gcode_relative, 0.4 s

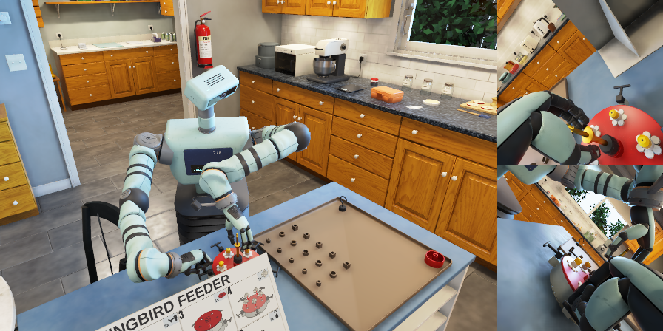R 593 -17 40, -21 37 -91, -44 79 42, 0, tips 18 37 68, 15 40 104, 5 37 63. L 575 83 114, 0 -1 -100, -70 -71 0, 29, tips 13 -19 104, 21 -60 106, 6 -60 106. Base. Camera 1341 47 752, -89 8 -45, 9 100 -1

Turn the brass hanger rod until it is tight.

T1 G91 G1 X0.0 Y0.5 Z0.1
T2 G91 G1 X-0.4 Y1.0 Z0.0 A-0.1 B0.3 C0.1 S21.5
T2 M100 (thumb) 0.1 -4.9 0.0
T2 M100 (index) -1.0 6.0 0.0
T2 M100 (middle) 0.0 6.1 0.0
